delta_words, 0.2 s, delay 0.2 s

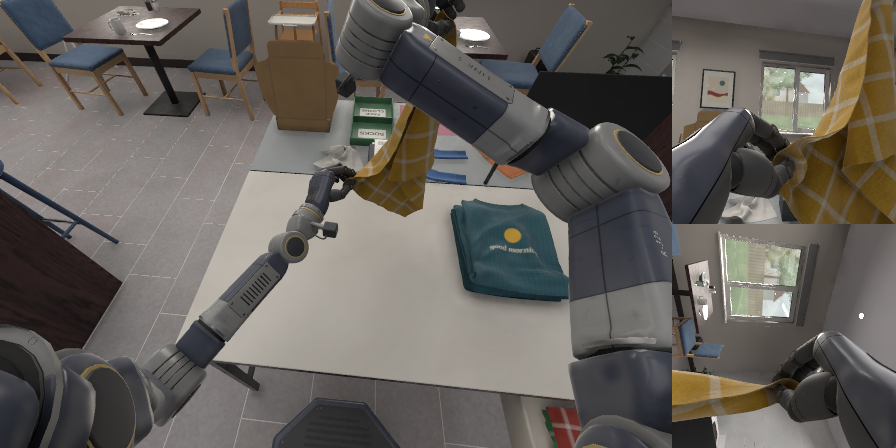R 178 160 536, 83 39 40, -23 -42 88, 0, tips 16 46 122, 22 57 125, 4 54 124, -13 51 121, -28 53 109. L 39 482 511, 72 38 57, 18 70 -69, 0, tips 17 -47 121, 22 -59 125, 4 -55 124, -12 -53 121, -28 -55 109. Base. Head 5 52. Camera 1585, 0 79 61, 100 0 0

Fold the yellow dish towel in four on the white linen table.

R right 11 up 1 away 2 ccw 2 tipleft 2t502512494i499490496m500496498r500500500l500501500 L left 1 up 4 away 1 tipaway 7 cw 10 tipleft 8t500490495i499511496m500502499r500500500l500500500 B500500500
